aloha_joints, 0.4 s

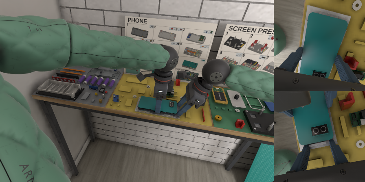R joints 92 8 -83 91 95 -74 -9, 712 289 19, -1 40 -92, 100 3 0, 46. L joints -36 129 32 111 115 -69 -49, 706 382 30, 0 0 -100, 100 3 0, 76. Torso joints 440. Camera 190 362 488, 77 17 -62, 24 -97 3
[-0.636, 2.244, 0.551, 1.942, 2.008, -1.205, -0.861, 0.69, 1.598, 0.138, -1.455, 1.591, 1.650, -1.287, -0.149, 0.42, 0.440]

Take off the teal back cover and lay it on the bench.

[-0.627, 2.242, 0.553, 1.939, 2.014, -1.216, -0.866, 0.58, 1.586, 0.128, -1.451, 1.589, 1.639, -1.256, -0.142, 0.42, 0.440]
